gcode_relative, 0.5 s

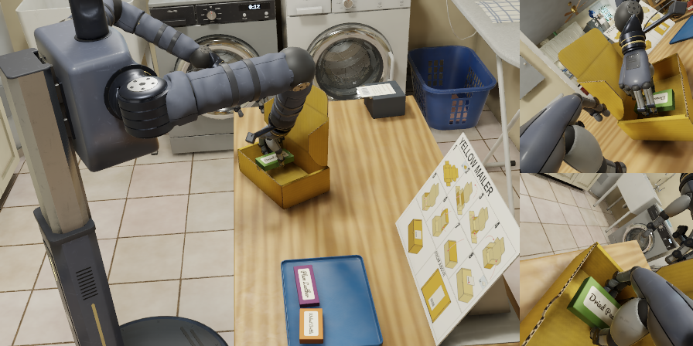R 510 41 57, 21 0 -98, -1 100 0, 51, tips 15 14 124, 23 80 125, 6 79 125, -10 43 56, -22 42 51. L 526 190 144, 19 -31 -93, -51 78 -36, 73, tips 15 -3 124, 24 -90 126, 6 -91 125, -10 -40 66, -21 -39 60. Base. Camera -311 -1394 1084, 40 74 -55, 86 -51 -7

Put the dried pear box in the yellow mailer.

T1 G91 G1 X-0.5 Y-0.2 Z-33.2 A0.0 B0.2 C0.0 S36.2
T2 G91 G1 X0.0 Y0.0 Z0.0 A0.0 B0.0 C0.0 S72.6
